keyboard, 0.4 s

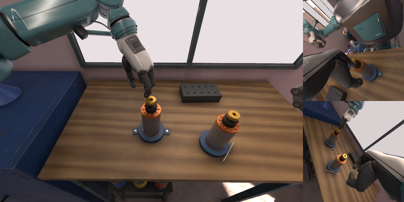R 288 191 139, 0 100 0, -49 0 87, 5, tips 18 33 106, 18 62 107, 6 43 74. L -32 247 284, 1 100 1, -69 0 72, 27, tips 15 -16 124, 16 -73 125, 6 -43 74. Base. Head 1 46. Camera 1267, 0 72 69, 100 0 0

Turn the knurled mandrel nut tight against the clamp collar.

L> d17 s25 q8 z2 index 0 -2 0
